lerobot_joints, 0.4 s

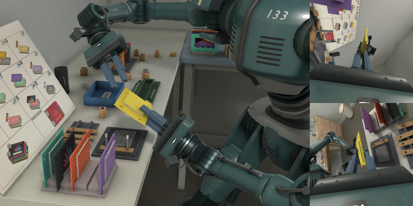R joints 71 69 -69 111 -54 67 -6, 404 -176 177, -4 76 -65, 62 -49 -61, 24. L joints 42 24 -98 103 78 55 37, 372 -97 113, 53 -70 48, -41 28 87, 7. Torso joints 343. Base. Camera 753 637 517, -45 -79 -42, -87 48 2
{"right_j1.pos": 71.1, "right_j2.pos": 69.4, "right_j3.pos": -68.8, "right_j4.pos": 111.3, "right_j5.pos": -53.7, "right_j6.pos": 66.5, "right_j7.pos": -6.1, "right_grip.pos": 22, "left_j1.pos": 41.8, "left_j2.pos": 23.8, "left_j3.pos": -98.1, "left_j4.pos": 102.6, "left_j5.pos": 78.5, "left_j6.pos": 54.5, "left_j7.pos": 36.9, "left_grip.pos": 6, "t1.pos": 343.1, "forward.pos": 0.0, "left.pos": 0.0, "turn_left.pos": 0.0}

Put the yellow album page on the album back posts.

{"right_j1.pos": 75.7, "right_j2.pos": 67.8, "right_j3.pos": -74.8, "right_j4.pos": 117.5, "right_j5.pos": -70.0, "right_j6.pos": 60.3, "right_j7.pos": -1.4, "right_grip.pos": 22, "left_j1.pos": 40.2, "left_j2.pos": 23.2, "left_j3.pos": -93.3, "left_j4.pos": 110.5, "left_j5.pos": 106.3, "left_j6.pos": 42.7, "left_j7.pos": 15.0, "left_grip.pos": 0, "t1.pos": 343.2, "forward.pos": -0.1, "left.pos": 0.0, "turn_left.pos": 0.0}
